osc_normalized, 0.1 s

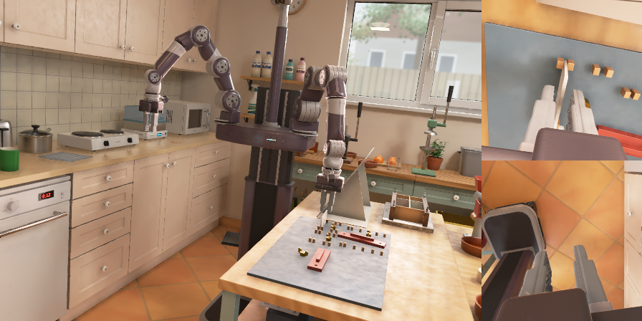R 322 -434 261, 0 1 -100, 0 -100 -1, 27. L 358 373 71, 0 0 -100, 1 100 0, 18. Base. Camera 1880 579 486, -92 -34 -18, -36 93 10

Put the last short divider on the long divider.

[-0.002, 0.000, 0.001, 0.000, 0.000, 0.000, 0.43, -0.002, -0.001, -0.036, 0.000, 0.000, 0.000, 0.62, 0.000, 0.000, 0.000]
